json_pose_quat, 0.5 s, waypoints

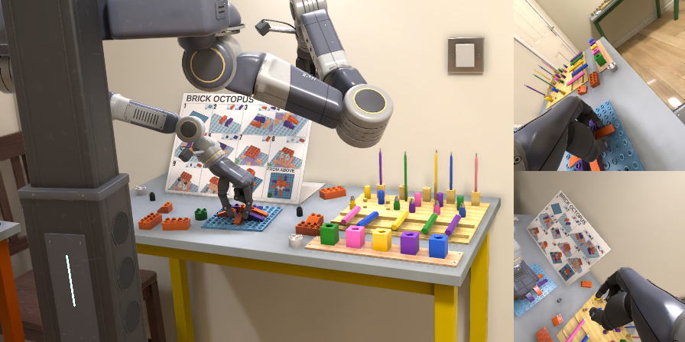R 398 -319 312, 0 0 -100, 99 17 0, 9, tips 15 30 124, 15 64 126, 6 43 74, -10 40 66, -22 40 59. L 366 -137 31, 0 0 -100, 4 100 0, 11, tips 16 -28 123, 15 -64 125, 6 -44 63, -10 -43 56, -22 -42 51. Base. Camera -1179 -675 600, 92 29 -27, 28 -96 -7
{"right": {"position": [0.398, -0.319, 0.312], "rotation": [0.001, -0.644, -0.765, -0.002], "gripper": 0.009, "thumb": [0.015, 0.030, 0.124], "index": [0.015, 0.064, 0.126], "middle": [0.006, 0.043, 0.074], "ring": [-0.010, 0.040, 0.066], "little": [-0.022, 0.040, 0.059]}, "left": {"position": [0.366, -0.137, 0.031], "rotation": [0.002, -0.021, -1.000, -0.001], "gripper": 0.011, "thumb": [0.016, -0.028, 0.123], "index": [0.015, -0.064, 0.125], "middle": [0.006, -0.044, 0.063], "ring": [-0.010, -0.043, 0.056], "little": [-0.022, -0.042, 0.051]}, "base": [0.000, 0.000, 0.000]}

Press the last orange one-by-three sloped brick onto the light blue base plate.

{"right": {"position": [0.398, -0.320, 0.312], "gripper": 0.008, "thumb": [0.015, 0.029, 0.124], "index": [0.015, 0.063, 0.126], "little": [-0.021, 0.040, 0.059]}, "left": {"position": [0.366, -0.138, 0.043], "rotation": [0.001, -0.023, -1.000, -0.002], "gripper": 0.006, "thumb": [0.015, -0.032, 0.123], "index": [0.016, -0.060, 0.125], "middle": [0.006, -0.043, 0.074], "ring": [-0.010, -0.041, 0.066], "little": [-0.021, -0.039, 0.060]}, "base": [0.000, 0.001, 0.000]}
